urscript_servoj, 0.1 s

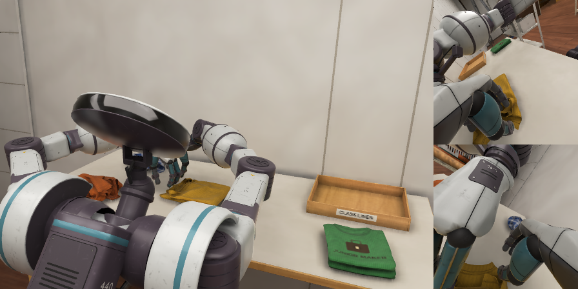R joints 128 -4 -83 46 105 -55 -30, 919 310 868, 4 13 -99, 28 95 13, 36, tips 21 30 153, 30 87 154, 6 86 154. L joints 129 57 -85 85 122 -76 -61, 793 297 868, 1 0 -100, -5 100 0, 36, tips 21 -30 153, 30 -86 155, 6 -86 154. Torso joints 233. Base. Camera -482 -473 1487, 88 37 -30, 40 -92 3
servoj([2.2327, -0.0621, -1.4440, 0.8062, 1.8355, -0.9519, -0.5243]) # right
rq_move(177) # right
set_thumb([0.021, 0.030, 0.153]) # right
set_index([0.030, 0.087, 0.154]) # right
set_middle([0.006, 0.086, 0.154]) # right
servoj([2.2559, 0.9884, -1.4828, 1.4816, 2.1279, -1.3303, -1.0684]) # left
rq_move(178) # left
set_thumb([0.021, -0.030, 0.153]) # left
set_index([0.030, -0.086, 0.155]) # left
set_middle([0.006, -0.086, 0.154]) # left
set_torso([0.233])
set_base([0.000, 0.000, 0.0000])

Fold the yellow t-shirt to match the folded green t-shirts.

servoj([2.2364, -0.0580, -1.4443, 0.8131, 1.8328, -0.9517, -0.5148]) # right
set_index([0.030, 0.086, 0.154]) # right
set_middle([0.006, 0.087, 0.154]) # right
servoj([2.2575, 0.9884, -1.4817, 1.4822, 2.1278, -1.3320, -1.0668]) # left
set_index([0.030, -0.086, 0.154]) # left
set_middle([0.006, -0.087, 0.154]) # left
set_base([0.000, 0.000, -0.0002])
